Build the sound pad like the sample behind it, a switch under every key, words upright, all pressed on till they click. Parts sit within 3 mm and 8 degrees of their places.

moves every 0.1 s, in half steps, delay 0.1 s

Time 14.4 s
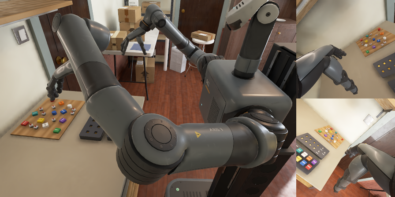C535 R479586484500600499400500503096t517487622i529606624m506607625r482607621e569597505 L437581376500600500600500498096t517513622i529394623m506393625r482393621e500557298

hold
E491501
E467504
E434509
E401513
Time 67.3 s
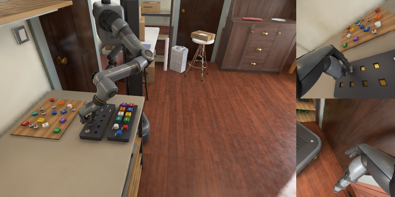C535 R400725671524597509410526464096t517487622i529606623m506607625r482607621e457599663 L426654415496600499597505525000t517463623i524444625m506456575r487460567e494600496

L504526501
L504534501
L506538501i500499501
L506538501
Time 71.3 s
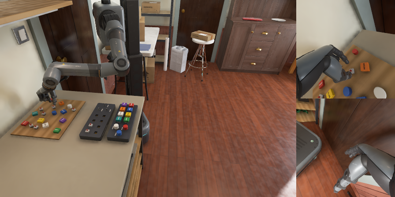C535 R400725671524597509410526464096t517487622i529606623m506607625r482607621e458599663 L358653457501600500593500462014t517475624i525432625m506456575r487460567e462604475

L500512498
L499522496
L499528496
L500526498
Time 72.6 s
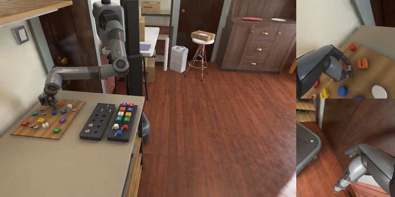C535 R400725671524597509410526464096t517487622i529606623m506607625r482607621e457599663 L358660456500600500593500462006t517470624i525439625m506456575r487460567e461606477

Lt500498499i500503499
Lt501494498i500507497m500500499r500500498
Lt501491497i499510496m500500497r500500497
Lt501489497i499510496
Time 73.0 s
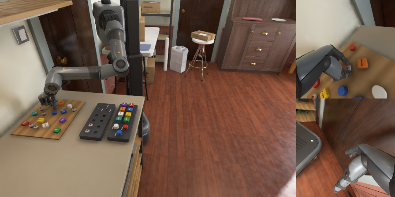C535 R400725671524597509410526464096t517487622i529606623m506607625r482607621e457599663 L358660456500600500593500462005t516470623i525441625m506456574r487460566e461606477

L500492500m500500497r500500497
L500478500t502490498m500500497r500500497
L510458498500496500500m500500497
L526438490500492502500m500500497r500500497
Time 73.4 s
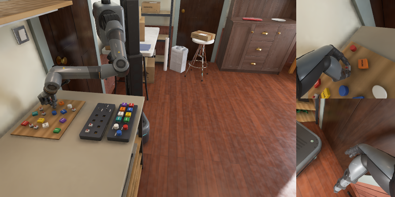C535 R400725671524597509410526464096t517487622i529606623m506607625r482607621e458599663 L358657456501600500593500462004t515469623i525441625m506456570r487460562e463604476

L550434478500488500500
L575442468500482500500t503490497m500500497r500500497
L590456462500478500500
L595468459500478500500
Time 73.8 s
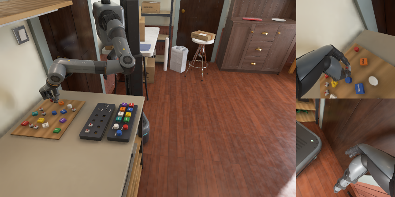C535 R400725671524597509410526464096t517487622i529606623m506607625r482607621e457599663 L370644451500600500596500473004t516469623i525441625m506456567r487460559e477598478

L597478456502478500500m500500497r500499498
L596488454502476500500
L598494454500476498500
L598500456500476498500m500499499r500499499
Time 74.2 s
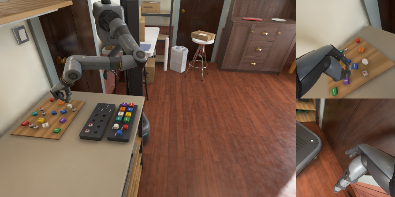C535 R400725671524597509410526464096t517487622i529606623m506607625r482607621e457599663 L392640441499600500600501491004t516468623i525441625m506456564r487459557e490596487

L598506456500476498500
L598512456500476500500
L593520457500478500500
L587530459500478498500
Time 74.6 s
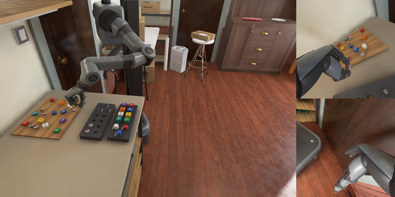C535 R400725671524597509410526464096t517487622i529606623m506607625r482607621e457599663 L413641432499600500600501509004t516468623i525441625m506455563r487458557e499595497

L572538466500482498500
L550544476500488500500
L528542487500494500500
L511534495
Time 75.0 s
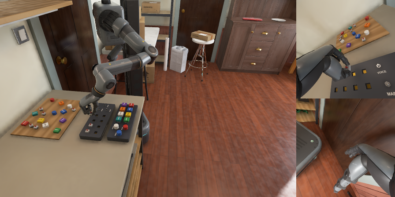C535 R400725671524597509410526464096t517487622i529606623m506607625r482607621e457599663 L427650425499600500598501520004t516468623i525441625m506455563r487458556e500597501

L502520500
L498508500
Lt504490498r500499500
hold
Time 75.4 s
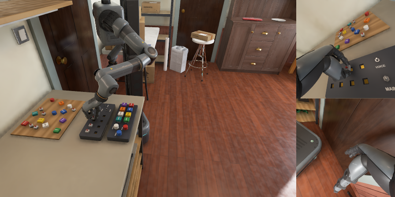C535 R400725671524597509410526464096t517487622i529606623m506607625r482607621e457599663 L428654425500600500598500521004t516468623i525441625m506455563r487458556e500597501

hold
L498504500500496500500
L498508500500492500500
L498510500
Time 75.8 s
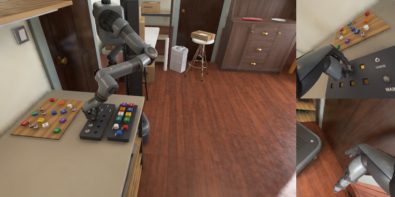C535 R400725671524597509410526464096t517487622i529606623m506607625r482607621e458599663 L428654425500600500597500523004t517469624i525441625m506455563r486457556e499598502

L500508500
hold
hold
hold
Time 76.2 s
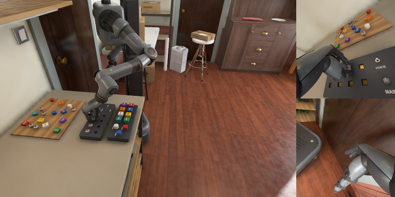C535 R400725671524597509410526464096t517487622i529606623m506607625r482607621e458599663 L428656425500600500597500524004t517469624i525441625m506455563r486457556e499598502

L500500500500508500500
L500500500500514500500
hold
hold
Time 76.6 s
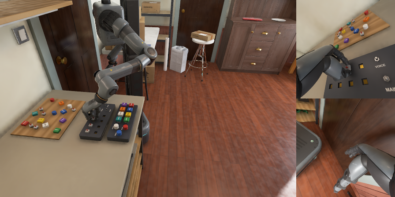C535 R400725671524597509410526464096t517487622i529606623m506607625r482607621e457599663 L427656425500600500598500518004t517469624i525441625m506455563r486457556e499598501

hold
Lt501495499i500505499
Lt499500500i500501500
Lt500501500i500499500
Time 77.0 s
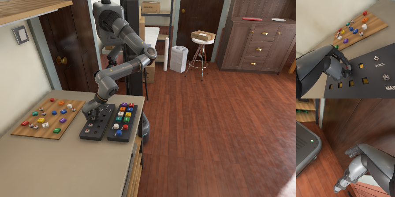C535 R400725671524597509410526464096t517487622i529606623m506607625r482607621e457599663 L428656425500600500598500518005t517469624i525441625m506455563r486457556e499598501

Lt500502500i500499500
Lt501502500i500498500
Lt500503500i500497500
Lt500504500i500495500m500501504r500501504
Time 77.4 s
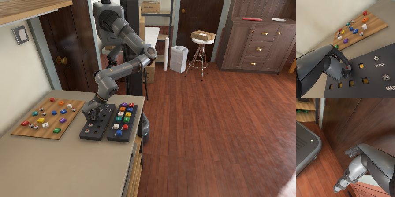C535 R400725671524597509410526464096t517487622i529606623m506607625r482607621e457599663 L428656425500600500598500518008t517471624i525439625m506455563r486457556e499598501

Lt500502500m500500506r500502506
Lm500499507r500503507
Lm500500506r500502506
L500494500499498502500m500500505r500501504
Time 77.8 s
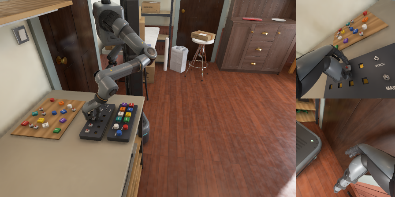C535 R400725671524597509410526464096t517487622i529606623m506607625r482607621e457599663 L428656425500600500598500518013t517474624i525434625m506455570r487460563e499598501

L500480500498494507500m500501504r500500503
L502474501499492506500
L503476503
L500482502
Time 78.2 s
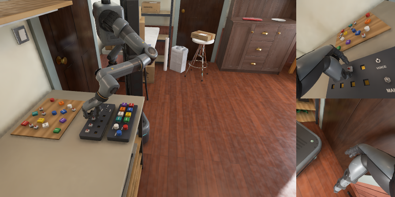C535 R400725671524597509410526464096t517487622i529606623m506607625r482607621e457599663 L428652425496600499597504522013t517474624i525434625m506456574r487460566e500598503

hold
hold
hold
Lt500494500i500506500
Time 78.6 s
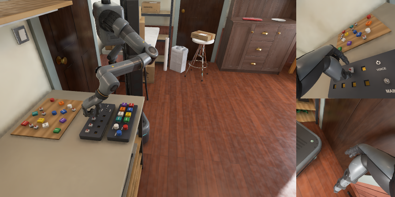C535 R400725671524597509410526464096t517487622i529606623m506607625r482607621e457599663 L428650425496600499597504522013t517474624i525434625m506456574r487460567e501597503

hold
Lt500494500i500506500
Lt500494500i500506500
Lt500497500i500503500
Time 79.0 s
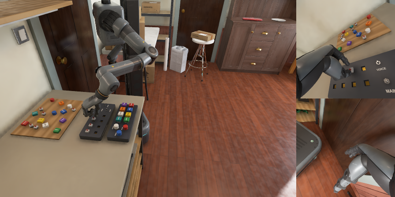C535 R400725671524597509410526464096t517487622i529606623m506607625r482607621e457599663 L428650425496600499597504522003t517467624i525441625m506456574r487460567e500597503

Lt500495498i500506498m500500499r500500499
Lt500498500i500501500m500500501r500500501
Lr500500501
L500504500m500500501r500500501
L500510500500498500500
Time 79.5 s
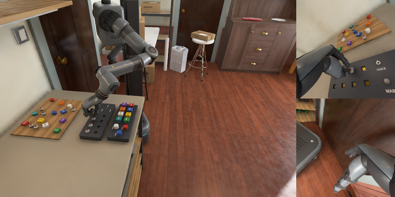C535 R400725671524597509410526464096t517487622i529606623m506607625r482607621e457599663 L428650425496600499597504522000t517464624i524444625m506456575r487460567e500597503

L500516500
L500518500498496500500
L500520500
L500520500
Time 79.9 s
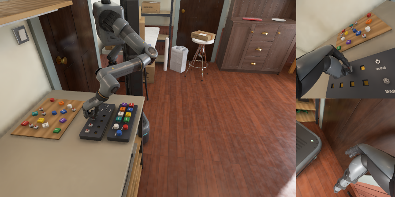C535 R400725671524597509410526464096t517487622i529606623m506607625r482607621e457599663 L428654425496600498597504524000t517464624i524443625m506456575r487460567e500599504

L504526501i500500499
L504534501502500500500
L504536501t500499499
L504536501t501498499
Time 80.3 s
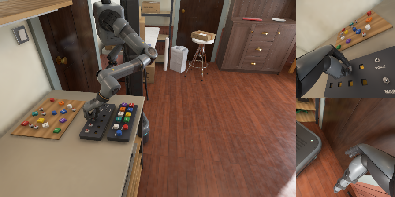C535 R400725672524597509410526464096t517487622i529606623m506607625r482607621e457599663 L428656425496600498597505524000t516465624i525442625m506456575r487460567e499599504

L504538499
L504536499t502496500i500506498m500500498r500500498
L502526500m500500497r500500497
L498510499t502497500
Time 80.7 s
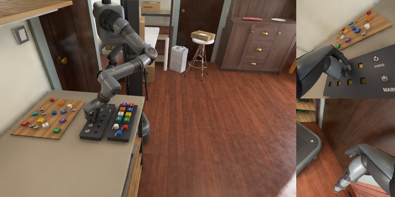C535 R400725672524597509410526464096t517487622i529606623m506607625r482607621e457599663 L429656426496600497597505524000t515463622i525439625m506456574r487460566e500599504

L495496497m500500497r500500497
L493488497
L494484499i499504499m500500497r500499498
hold
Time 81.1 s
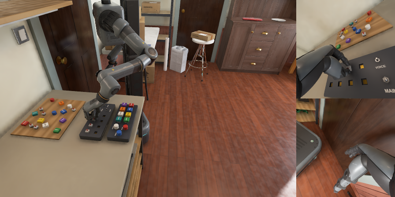C535 R400725671524597509410526464096t517487622i529606623m506607625r482607621e458599663 L428654425496600499597504524000t516464623i524443624m506456571r487460563e500599504

L500498502i500502499r500499498
hold
Lr500500499
Li500502500
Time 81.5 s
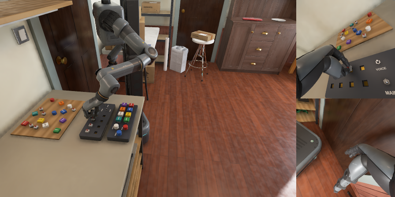C535 R400725671524597509410526464096t517487622i529606623m506607625r482607621e458599663 L427653425496600499597504524000t517462623i524444624m506456569r487459561e500599504

Lt500499500
Li500501500
Lt500501500i500499500
Lt500501500i500498500
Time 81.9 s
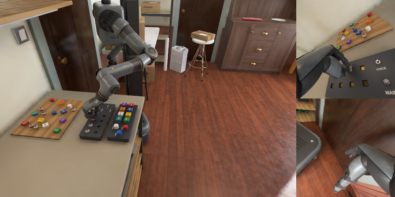C535 R400725671524597509410526464096t517487622i529606623m506607625r482607621e458599663 L427653425496600499597504524000t516462623i524444624m506456569r487459561e500599504

Lt500503500i500497500
Lt500503500i500497500
Lt500508500i501493500m500500501r500500501
Lt500508500i500492500m500500503r500501503
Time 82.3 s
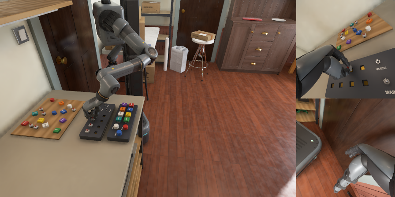C535 R400725671524597509410526464096t517487622i529606623m506607625r482607621e458599663 L428653425496600499597504524000t516465623i525441624m506456569r487459561e500599504

Lt500507501i500494501m500500504r500501504
Lm500500504r500501504
L500498500t500502500m500500503r500500503
L500494500
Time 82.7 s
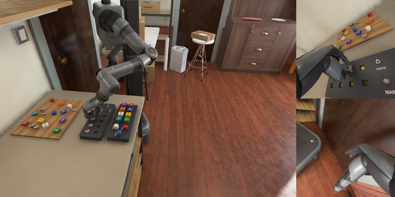C535 R400725671524597509410526464096t517487622i529606623m506607625r482607621e457599663 L428653425496600499597504524011t516472624i525434625m506456573r487460565e500599504

L500490500
L498486500
L498484500
L500490500
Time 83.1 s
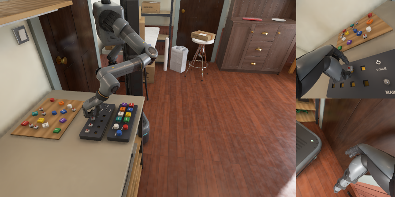C535 R400725671524597509410526464096t517487622i529606623m506607625r482607621e457599663 L427651425496600499597504524011t516473623i525434625m506456575r487460566e500598504

hold
hold
L498498499503502495500
L494494499504504489500
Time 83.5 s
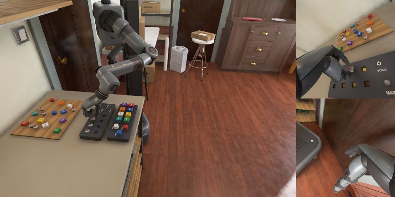C535 R400725671524597509410526464096t517487622i529606623m506607625r482607621e457599663 L428650425496600499597504524011t516473623i525434625m506456575r487460566e500597503

L491498498504504489500
L494504499502504491500
L498506499
hold
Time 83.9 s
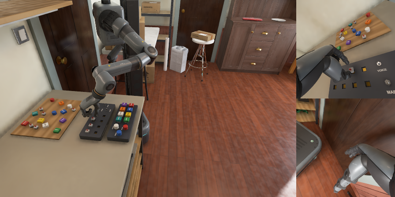C535 R400725671524597509410526464096t517487622i529606623m506607625r482607621e458599663 L426650425504600501598496521011t516473623i525434625m506456575r487460566e499596499

L500500500
hold
hold
L500508500
L500516500
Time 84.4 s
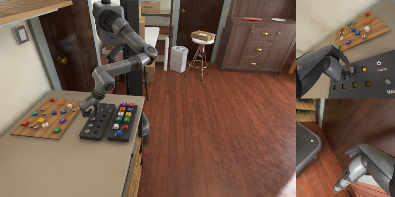C535 R400725671524597509410526464096t517487622i529606623m506607625r482607621e458599663 L426650425504600501598496521011t516473623i525434625m506456575r487460566e499596499

L500522500
L500520500
L500516502
L500510502
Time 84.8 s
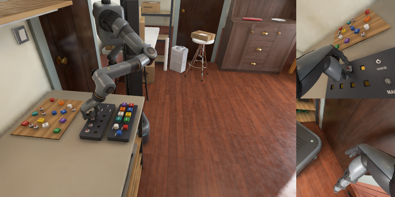C535 R400725671524597509410526464096t517487622i529606623m506607625r482607621e457599663 L426655425504600501598496521011t516473623i525434625m506456575r487460566e499597500

L500504500
hold
hold
Lt501496501i500506500
hold
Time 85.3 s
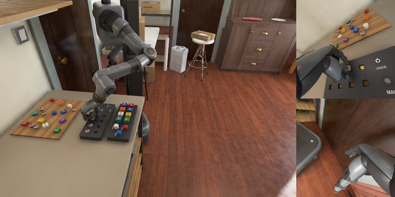C535 R400725671524597509410526464096t517487622i529606623m506607625r482607621e457599663 L426656425504600501598496521010t516472623i525435625m506456575r487460566e498597500

Lt500496500i499506499
Lt500494500i500505500
Lt500497499i500503499
Lt501493498i499506498m500500499r500500499
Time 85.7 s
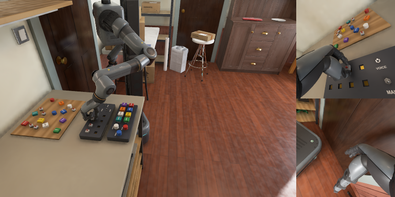C535 R400725671524597509410526464096t517487622i529606623m506607625r482607621e457599663 L426656425504600501598496521005t516469624i525440626m506456575r487460566e498597500

Lt501490497i499510496m500500497r500500497
Lt502489497i499511496
L500498500m500500497r500500497
L500492500m500500497r500500497
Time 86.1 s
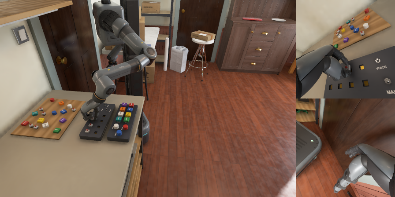C535 R400725671524597509410526464096t517487622i529606623m506607625r482607621e457599663 L426656425504600501598496521003t516468623i525441625m506456572r487460563e498597500

L500486500m500500497
L500482500m500500497r500500497
L500484502500500502500
L502490501499500506500m500500497r500500497
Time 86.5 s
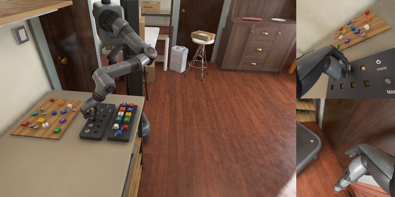C535 R400725671524597509410526464096t517487622i529606623m506607625r482607621e457599663 L426652425503600501598497521003t516468623i525441625m506456568r487460560e499597500

L502494501498500507500
L502498500
Lm500500497r500499498
hold
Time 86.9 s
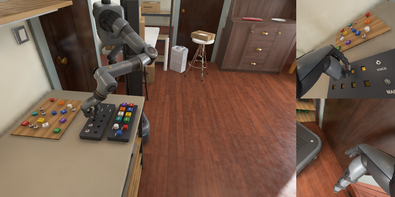C535 R400725671524597509410526464096t517487622i529606623m506607625r482607621e457599663 L427652425500600500598500521003t516468623i525441625m506456566r487459558e500597501

hold
L502504501501500504500t503489497m500499499r500498499
L504508501501500506500
L504510501499498506500
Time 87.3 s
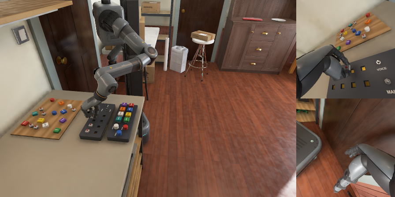C535 R400725671524597509410526464096t517487622i529606623m506607625r482607621e457599663 L427652425498600501598502521004t516468623i525441625m506455563r486457556e499598502

L504510499499498504500
L502508500
L500504500
hold
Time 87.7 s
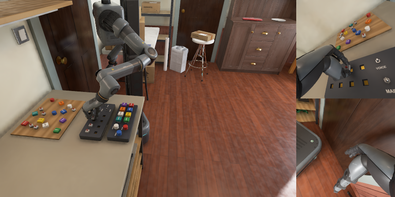C535 R400725671524597509410526464096t517487622i529606623m506607625r482607621e457599663 L427654425496600500597504522004t516468623i525441625m506455563r486457556e499599503

hold
hold
L500504502
L500508502
L502510501
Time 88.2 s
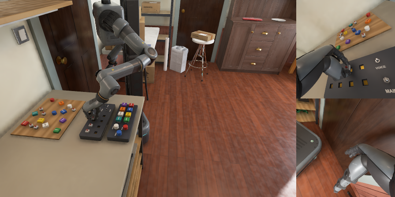C535 R400725671524597509410526464096t517487622i529606623m506607625r482607621e457599663 L428655425496600500597504522004t516468623i525441625m506455563r486457556e499599503

L500506500
L500504500
hold
L500500500
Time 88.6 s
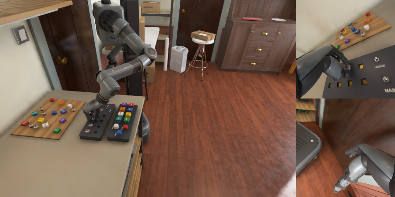C535 R400725671524597509410526464096t517487622i529606623m506607625r482607621e457599663 L428656425496600500597504522004t516468623i525441625m506455563r486457556e499599503

hold
Lt503492498i499508497
Lt501497499i500503499
Lt500501500i500499500
Lt500501500i500499500
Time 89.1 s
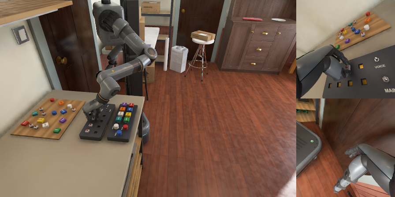C535 R400725671524597509410526464096t517487622i529606623m506607625r482607621e457599663 L428656425496600500597504522005t516469623i525440625m506455563r486457556e499599503

Lt500502500i500498500
Lt500502500i500498500
Lt500505500i500495500m500500502r500501502
Lt500503500m500501506r500501505
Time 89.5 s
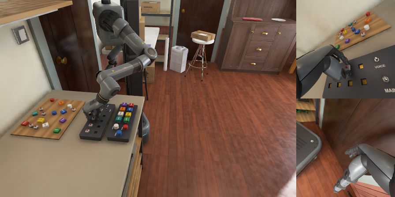C535 R400725671524597509410526464096t517487622i529606623m506607625r482607621e457599663 L428656425496600500597504522009t516472624i525437625m506455563r486457556e499599503

Lm500502507r500501505
Lt501500500m500501508r500501505
L500498500m500500506r500501505
L500486500r500501505
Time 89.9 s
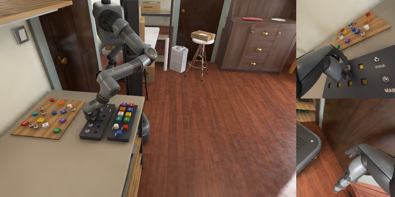C535 R400725671524597509410526464096t517487622i529606623m506607625r482607621e457599663 L428656425496600500597504522012t517473624i525434625m506457572r487459563e499599503

L500476500498498500500r500501504
L499474502m500500501
L499478502m500500501
L500486500
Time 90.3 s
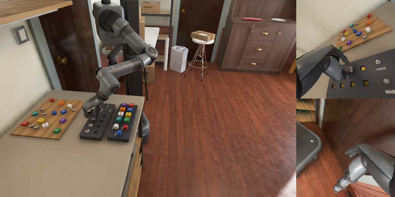C535 R400725671524597509410526464096t517487622i529606623m506607625r482607621e457599663 L428651426496600499597504523012t517473624i525434625m506456574r487460567e500598504

hold
hold
hold
Lt500495500i500505500
hold
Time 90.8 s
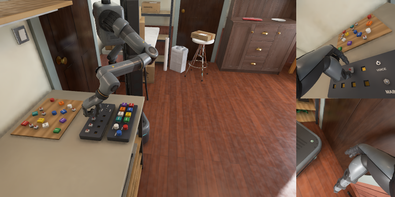C535 R400725671524597509410526464096t517487622i529606623m506607625r482607621e457599663 L428650425496600499597504523011t517473624i525434625m506456575r487460567e500598504

Lt500495500i500505500
Lt500496500i500506500
Lt500496500i500505500
Lt500496500
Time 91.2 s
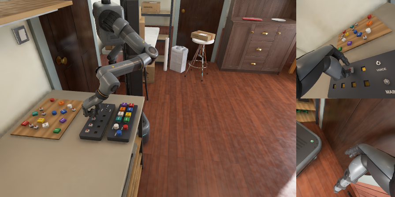C535 R400725671524597509410526464096t517487622i529606623m506607625r482607621e457599663 L428650425496600499597504523002t517467624i525442625m506456575r487460567e500598504

Lt500497499i500503499
Lt500496499i499505499m500500498r500500498
L500504500t500499500i500502500m500499500r500500501
L500510500500498500500t500498499i500503499m500500498r500500499
